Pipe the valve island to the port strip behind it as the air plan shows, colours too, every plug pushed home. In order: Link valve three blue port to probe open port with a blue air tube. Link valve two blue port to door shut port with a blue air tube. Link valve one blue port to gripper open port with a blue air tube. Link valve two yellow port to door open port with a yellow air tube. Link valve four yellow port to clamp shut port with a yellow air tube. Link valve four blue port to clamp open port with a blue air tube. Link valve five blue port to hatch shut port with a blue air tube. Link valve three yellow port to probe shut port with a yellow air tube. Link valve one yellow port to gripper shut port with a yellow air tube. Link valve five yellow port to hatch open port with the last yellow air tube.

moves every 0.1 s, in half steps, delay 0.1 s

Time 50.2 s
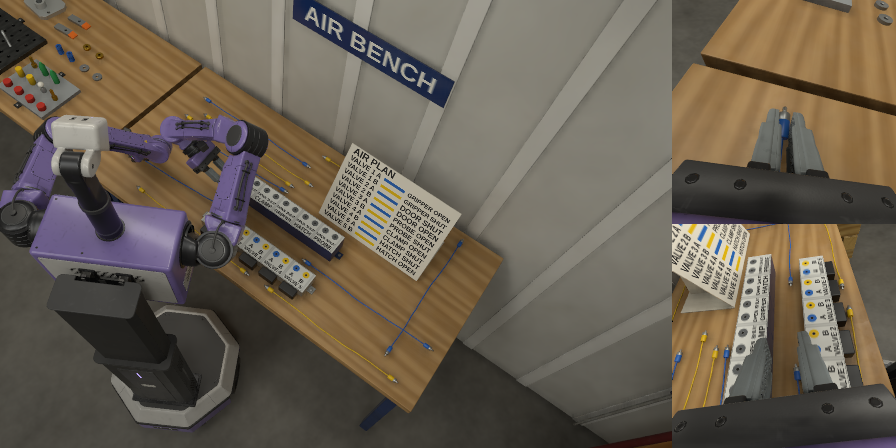C561 R455864484571558459450500413030e473786466 L354906542429557541550500586013e335822487

R441590541 L408500552e448498496
R432594540 L408498552e451504498
R428590536502498501534 L414498548
R428582534 L431500539502500501500
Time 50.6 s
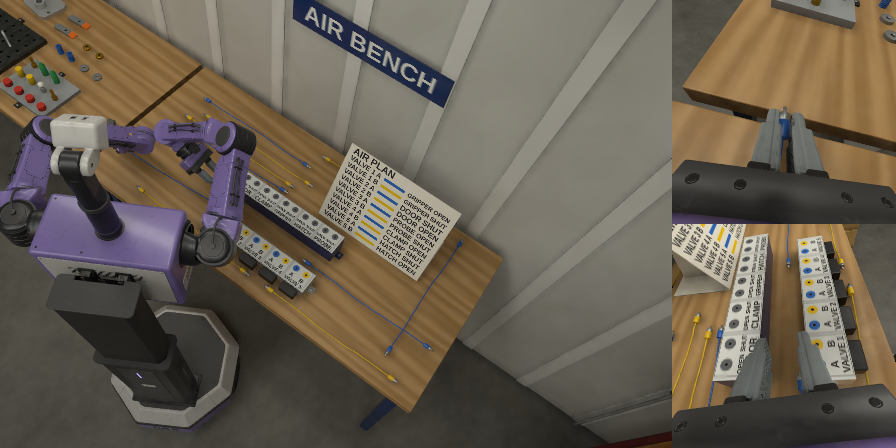C561 R447876490571557458450500414030e464797472 L339906550429558541550500587013e327822487

R432578531 L447496531
R450576523 L467498519
R471576514e465578506 L480498512
R489568506
